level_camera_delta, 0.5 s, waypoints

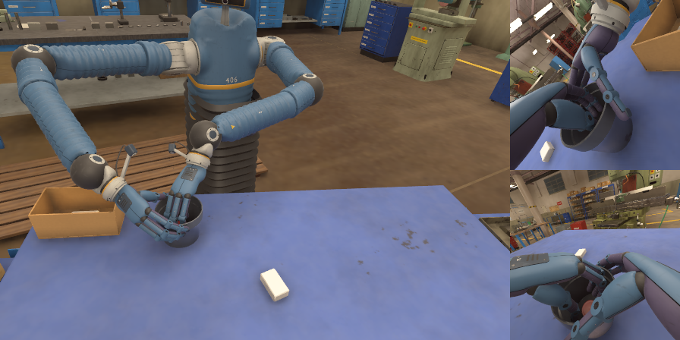R -159 590 614, 75 58 33, 40 0 -92, 116, tips 15 -38 132, 23 104 142, 6 101 142, -10 97 138. L -153 621 629, -6 98 -20, 26 21 94, 47, tips 15 -8 144, 23 -71 143, 6 -69 142, -10 -65 138. Camera 1540, 4 57 82, 100 -8 0

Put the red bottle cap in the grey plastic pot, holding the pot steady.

R500500500500500500500t500500499i500501500m500501500r500501500 L506396520500500500525t500513498i500487500m500485500r500483500
